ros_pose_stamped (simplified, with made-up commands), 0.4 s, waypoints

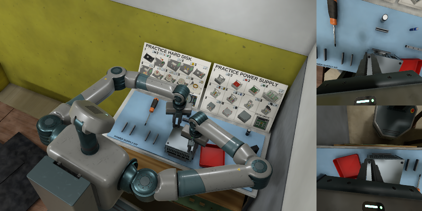R 457 -278 110, 0 0 -100, -1 100 0, 15. L 558 -134 109, 0 0 -100, 49 -87 -1, 14. Base. Camera -365 -507 1496, 55 29 -78, 51 -86 4
right_pose: {position: {x: 0.4566, y: -0.2785, z: 0.1096}, orientation: {x: 0.004, y: -1.000, z: -0.001, w: 0.001}}
right_gripper: {position: 0.0146}
left_pose: {position: {x: 0.5583, y: -0.1335, z: 0.1090}, orientation: {x: -0.968, y: -0.253, z: 0.001, w: 0.002}}
left_gripper: {position: 0.0144}
base: {forward: 0.0000, left: 0.0000, turn_left: 0.000}

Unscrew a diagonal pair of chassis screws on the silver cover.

right_pose: {position: {x: 0.4580, y: -0.2787, z: 0.1089}, orientation: {x: -0.391, y: -0.920, z: 0.001, w: -0.001}}
right_gripper: {position: 0.0147}
left_pose: {position: {x: 0.5583, y: -0.1329, z: 0.1088}, orientation: {x: -0.989, y: 0.148, z: 0.001, w: 0.000}}
left_gripper: {position: 0.0226}
base: {forward: -0.0001, left: 0.0000, turn_left: 0.000}
